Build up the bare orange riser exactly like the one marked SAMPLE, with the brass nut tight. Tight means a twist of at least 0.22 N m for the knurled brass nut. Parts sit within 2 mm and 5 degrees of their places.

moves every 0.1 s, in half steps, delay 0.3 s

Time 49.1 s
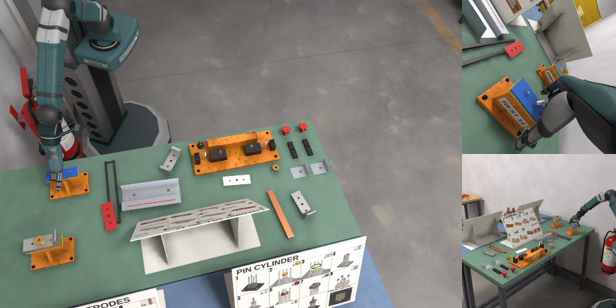C559 R363790392473596493525500403071t515488623i515605624m506544575e374690496

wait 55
R500496500
R501476502
R505454504
R520448510496496501500
R540456521491494501500
R564474535486490500500
R585490547478486501500
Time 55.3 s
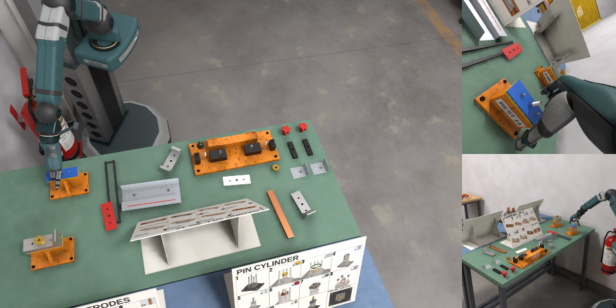C559 R363786392473596493525500403071t515488623i515605624m506544575e374688498

R598500555477482502500
R601502556477480499500
R603502554477480499500
R603500554476480497500
R603500554478480496500
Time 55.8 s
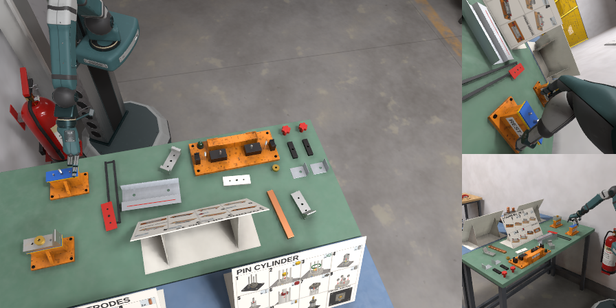C559 R380780401474593476535486408071t515488623i515605624m506544575e380679509

R603502554480478497500
R602502553482478496500
R602502553485478496500
R603500552489478495500
R604500553492476496500
